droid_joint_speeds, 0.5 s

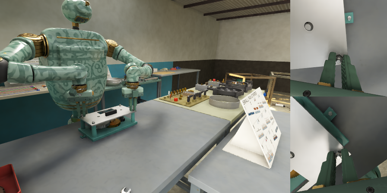R joints 76 39 -97 132 -148 105 94, 304 -132 95, 0 -1 -100, -54 -84 1, 12. L joints 63 28 -73 104 104 -120 -91, 428 106 96, 0 0 -100, 37 93 0, 12. Torso joints 369. Base. Camera 1049 -484 399, -64 72 -26, 74 67 1

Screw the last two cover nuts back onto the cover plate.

[0.00, 0.00, 0.01, 0.00, 0.00, 0.01, 0.00, 0.75, 0.00, 0.00, 0.00, 0.00, 0.00, 0.00, -0.01, 0.75, 0.000, 0.000, 0.000, 0.000]
